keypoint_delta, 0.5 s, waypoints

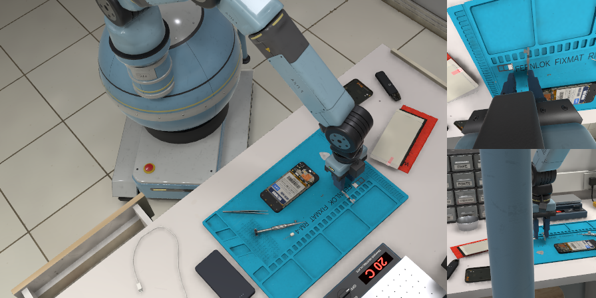R 166 1215 659, 2 100 -3, -77 0 -63, 28. Camera 1245, -10 84 53, 99 12 0

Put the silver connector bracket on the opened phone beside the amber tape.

R492506485496499481514500507
